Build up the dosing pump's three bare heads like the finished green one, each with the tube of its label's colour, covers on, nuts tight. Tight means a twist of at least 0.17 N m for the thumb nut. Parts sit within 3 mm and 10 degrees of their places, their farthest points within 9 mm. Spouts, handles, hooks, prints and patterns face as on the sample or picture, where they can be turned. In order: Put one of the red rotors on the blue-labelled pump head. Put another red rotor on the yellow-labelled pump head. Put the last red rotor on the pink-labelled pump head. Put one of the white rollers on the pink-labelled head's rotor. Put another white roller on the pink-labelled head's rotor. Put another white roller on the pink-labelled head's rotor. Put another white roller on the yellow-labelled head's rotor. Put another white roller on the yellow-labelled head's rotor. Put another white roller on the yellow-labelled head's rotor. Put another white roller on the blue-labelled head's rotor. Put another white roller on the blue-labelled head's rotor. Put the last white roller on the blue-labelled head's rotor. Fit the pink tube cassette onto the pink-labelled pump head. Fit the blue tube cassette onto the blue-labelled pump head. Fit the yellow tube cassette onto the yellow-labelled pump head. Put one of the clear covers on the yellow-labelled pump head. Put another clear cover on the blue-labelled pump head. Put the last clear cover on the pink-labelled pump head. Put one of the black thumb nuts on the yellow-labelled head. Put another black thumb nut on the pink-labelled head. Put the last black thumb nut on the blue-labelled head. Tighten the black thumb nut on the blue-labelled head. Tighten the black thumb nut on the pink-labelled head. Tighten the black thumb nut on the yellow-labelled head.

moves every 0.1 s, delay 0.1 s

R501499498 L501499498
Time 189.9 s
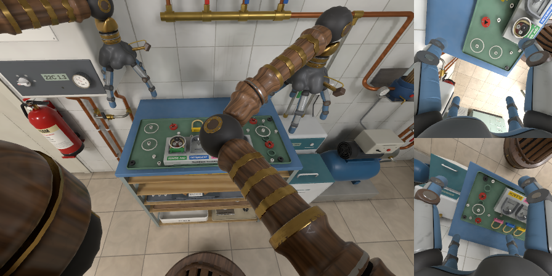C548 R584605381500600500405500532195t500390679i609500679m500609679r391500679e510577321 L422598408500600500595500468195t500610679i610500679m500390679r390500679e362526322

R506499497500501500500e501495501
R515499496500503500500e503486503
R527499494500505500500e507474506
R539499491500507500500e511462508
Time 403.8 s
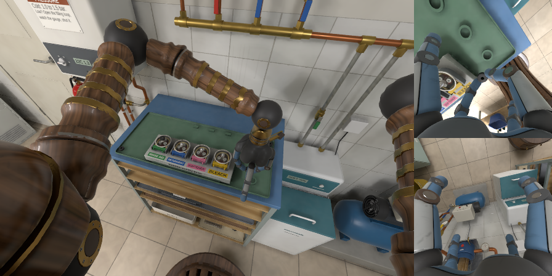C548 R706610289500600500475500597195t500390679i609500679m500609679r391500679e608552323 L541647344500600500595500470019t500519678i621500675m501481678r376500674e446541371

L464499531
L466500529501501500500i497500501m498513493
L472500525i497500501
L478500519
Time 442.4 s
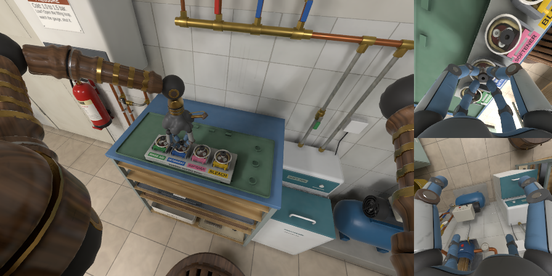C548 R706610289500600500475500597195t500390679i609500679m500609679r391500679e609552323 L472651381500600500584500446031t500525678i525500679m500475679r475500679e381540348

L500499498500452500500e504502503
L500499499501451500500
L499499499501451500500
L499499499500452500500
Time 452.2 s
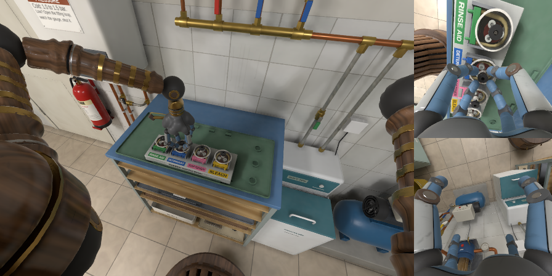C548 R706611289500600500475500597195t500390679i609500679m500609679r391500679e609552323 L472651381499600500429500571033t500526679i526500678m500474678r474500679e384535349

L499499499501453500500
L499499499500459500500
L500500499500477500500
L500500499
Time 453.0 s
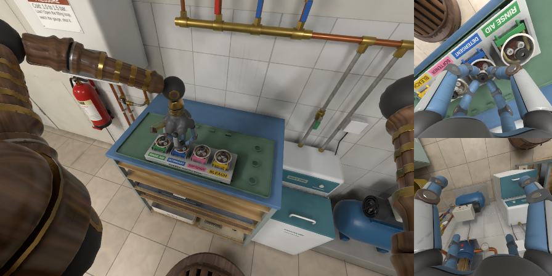C548 R706611289500600500475500597195t500390679i609500679m500609679r391500679e609552323 L472652381499600500401499515032t500526679i526500678m500474678r474500679e385533349

L499499499500527500500i495500500m500505500r506500499
L499499499500541500500t500494499i494500499m500506499r506500499
L500500499500547500500t500499500i494500500m500506500r503500500
L500500498500548500500t500499499i498500499m500502499r502499499
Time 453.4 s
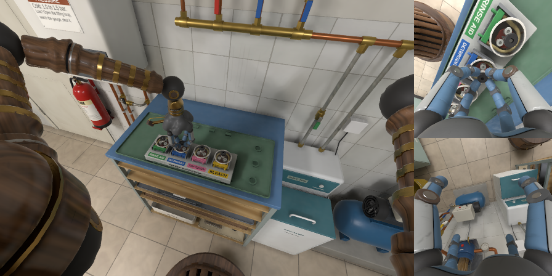C548 R706611289500600500475500597195t500390679i609500679m500609679r391500679e609552323 L472651381500600500419500558022t500520679i521500679m500478679r480501680e384534348

L500499499500548500500t500492496i489501494m501511494r512499493
L500499499500548500500t500485491i480501487m501519487r521499486
L500499499500548500500t500482489i476501484m501525484r526499483
L500498499500548500500t500483490m501524485
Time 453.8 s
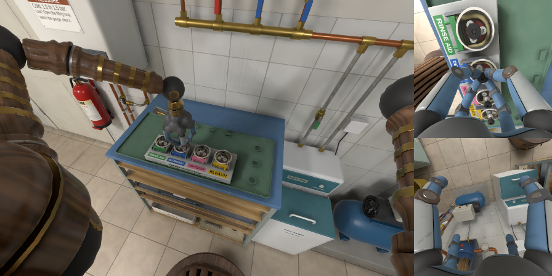C548 R706611289500600500475500597195t500390679i609500679m500609679r391500679e609552323 L472652381500600500478500598017t500518678i519499678m499481678r482501678e383536348

L500498499500548500500i477502486r525499485
L499498499500548500500t500484491
L499498499500548500500
L499498499500548500500
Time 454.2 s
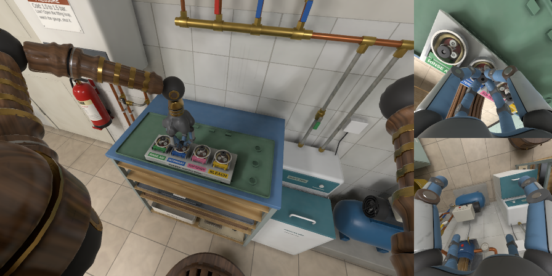C548 R706611289500600500475500597195t500390679i609500679m500609679r391500679e609552323 L472652381500600500549500587017t500518678i518499678m499481678r482501678e382537348

L499498499500548500500
L499498499500548500500
L499498499500548500500
L499498499500548500500
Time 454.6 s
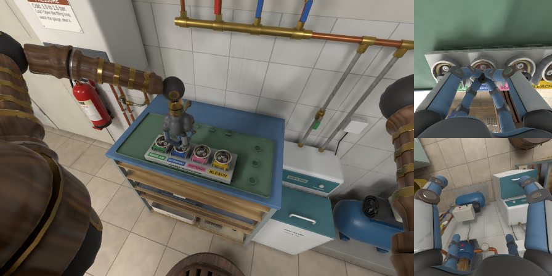C548 R706611289500600500475500597195t500390679i609500679m500609679r391500679e609552323 L472652381500600500594500533017t500518678i518499678m499481678r482501678e382539348

L499498499500548500500
L499498499500548500500
L499498499500548500500
L500498500500548500500
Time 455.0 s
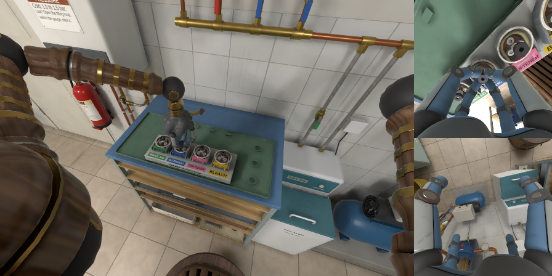C548 R706611289500600500475500597195t500390679i609500679m500609679r391500679e609552323 L472652380500600500592500461017t500518678i519499678m499481678r482501678e381540348

L500498500500547500500
L500498500500547500500
L499498500500548500500i478503486m501523486
L500498499500548500500
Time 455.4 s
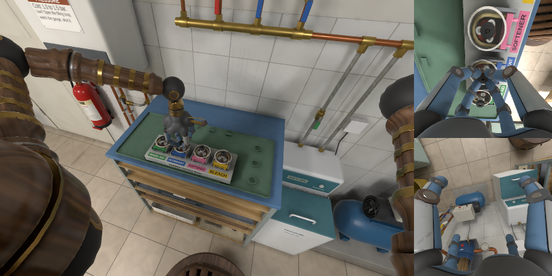C548 R706611289500600500475500597195t500390679i609500679m500609679r391500679e609552323 L472652381500600500544500410017t500518678i518499678m499481678r482501678e381541348

L500498499500548500500
L500498499500548500500
L500498499500548500500
L500498499500548500500
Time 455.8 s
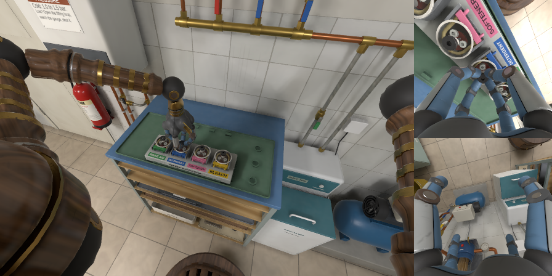C548 R706611289500600500475500597195t500390679i609500679m500609679r391500679e609552323 L472652380500600500473500404017t500518678i519500678m500482678r482501678e381542348

L500498499500548500500
L500498499500543500500
L500498499500526500500
hold
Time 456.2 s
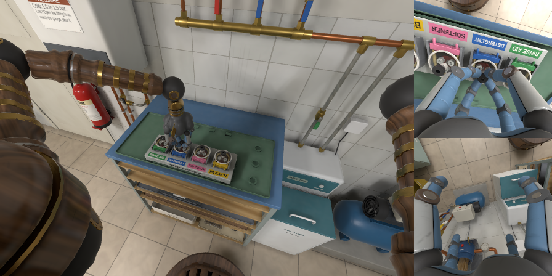C548 R706611289500600500475500597195t500390679i609500679m500609679r391500679e609552323 L472652381499600500420499440017t500518678i519500678m500482678r482501678e380543348

Lt499486492i481503489m501519489r521499487
Lt499488494i485503492m501515492r518499490
hold
Li484503491
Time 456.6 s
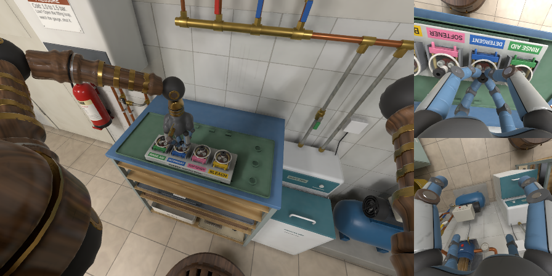C548 R706611289500600500475500597195t500390679i609500679m500609679r391500679e609552323 L472652381499600500418499442017t500518678i519500678m500481678r482501678e380543348

Lm500515491
L500497499
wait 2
L500497499501497500500t500491495i489502494m500511494r513500493
L500498499501493500500t500497498i497500498m500503498r504500498
L500498499500486500500t500501500i501500500m500499500r499500500
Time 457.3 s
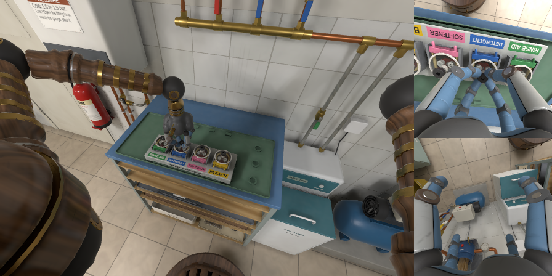C548 R706611289500600500475500597195t500390679i609500679m500609679r391500679e609552323 L472652381499600500419499441018t500518679i519500678m500481678r482501678e380543348

L500498499500477500500t500501500i501500500m499499500r499500500
L500498499500466500500t500502500i501500500m499498500r498500500
L500498498500457499500t500502499i502500499r498500499
L500499498501454499500t500505499i504499499m500495499r495501499
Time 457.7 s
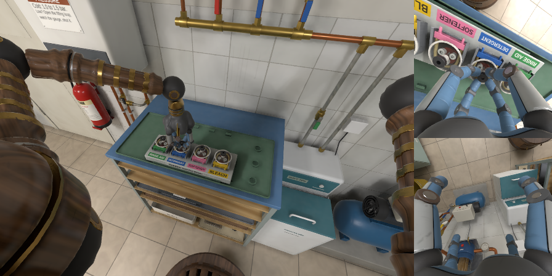C548 R706611289500600500475500597195t500390679i609500679m500609679r391500679e609552323 L472652381499600500444499417022t500521679i522501679m500479678r480500679e381542348

L500500499501453500500t500505500i505499500m500495500r495500500
L500500499500453500500t500503501i503499501m500497501
L500499499500454500500i501500501
L499499499500454500500
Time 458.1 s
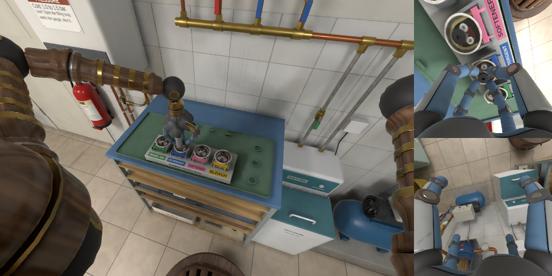C548 R706611289500600500475500597195t500390679i609500679m500609679r391500679e609552323 L472652381500600500511500401032t500526679i526500678m500474678r475500679e381541348

L500499499500453500500
L500499499500453500500
L500499499501454500500
L499499499501454500500
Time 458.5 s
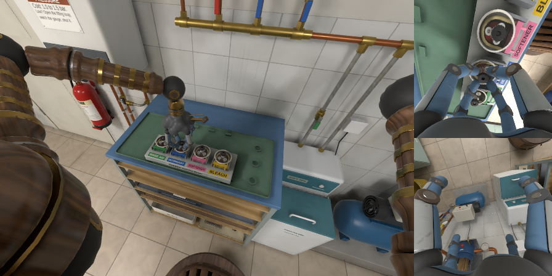C548 R706611289500600500475500597195t500390679i609500679m500609679r391500679e609552323 L472652381499600500573500432032t500526679i526500679m500474679r474500679e381540349

L500499499500454499500
L500499499500454499500
L499499499501453500500
L499499499501453500500
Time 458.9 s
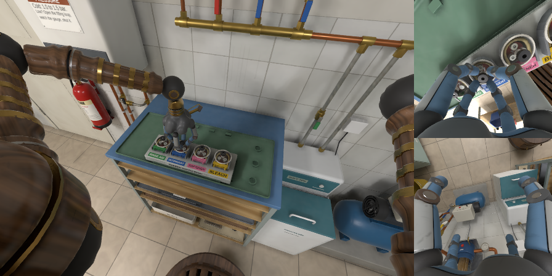C548 R706611289500600500475500597195t500390679i609500679m500609679r391500679e609552323 L472652381500600500600500495032t500526679i526500679m500474679r474500679e381539348

L500499498500454500500
L500500498500454500500
L500500499500454500500
L500499499500454500500
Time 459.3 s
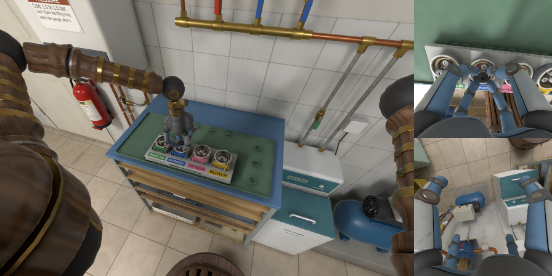C548 R706611289500600500475500597195t500390679i609500679m500609679r391500679e609552323 L472652381500600500579500561032t500526679i526500679m500474679r474500679e382538348

L500499499500453500500
L500499499501453500500
L499499499501454500500
L500499499500454500500
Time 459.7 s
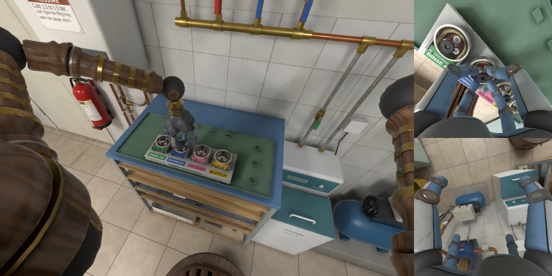C548 R706611289500600500475500597195t500390679i609500679m500609679r391500679e609552323 L472652381500600500520500598032t500526679i526500679m500474679r474500679e383536348

L500499499500454500500e503503503
L500499499500454500500
L500500499500453500500
L500500499500453500500
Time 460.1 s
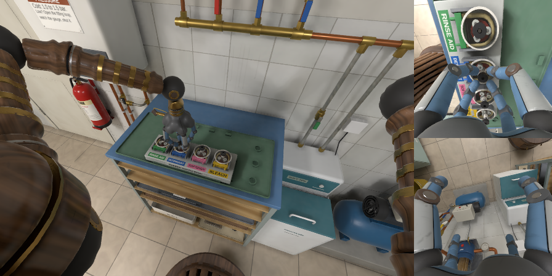C548 R706611289500600500475500597195t500390679i609500679m500609679r391500679e609552323 L472651381500600500452500588032t500526679i526500679m500474679r474500679e383536348

L500499499500454500500
L499499499500454500500
L499499499501458500500
L499499499501475500500
